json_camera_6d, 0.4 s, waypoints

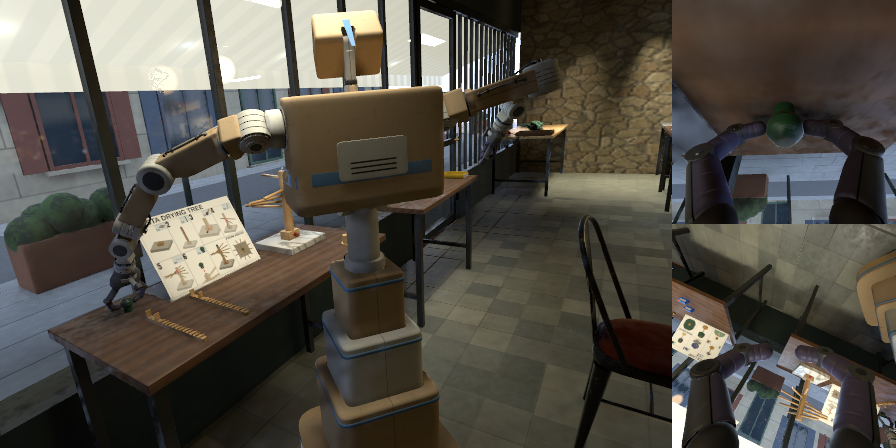R 558 -243 1550, -23 70 68, -33 60 -73, 23, tips 0 -20 130, 0 19 130. L -685 267 1316, -20 87 46, -57 28 -78, 38, tips 0 28 130, 0 -27 131. Base. Camera 582, -8 -96 -28
{"right": {"position": [0.558, -0.243, 1.550], "rotation": [0.915, 0.393, -0.092, -0.331, 0.600, -0.728], "gripper": 0.023, "thumb": [0.000, -0.020, 0.130], "index": [0.000, 0.019, 0.130]}, "left": {"position": [-0.685, 0.267, 1.316], "rotation": [0.801, 0.410, -0.436, -0.565, 0.279, -0.776], "gripper": 0.038, "thumb": [0.000, 0.028, 0.130], "index": [0.000, -0.027, 0.131]}, "base": [0.000, 0.000, 0.000]}

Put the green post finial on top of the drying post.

{"right": {"position": [0.558, -0.243, 1.549], "rotation": [0.914, 0.394, -0.092, -0.332, 0.600, -0.728], "gripper": 0.023, "thumb": [0.000, -0.021, 0.130], "index": [0.000, 0.019, 0.131]}, "left": {"position": [-0.685, 0.267, 1.316], "rotation": [0.801, 0.411, -0.435, -0.565, 0.279, -0.776], "gripper": 0.018, "thumb": [0.000, 0.019, 0.127], "index": [0.000, -0.012, 0.125]}, "base": [0.000, 0.000, 0.000]}
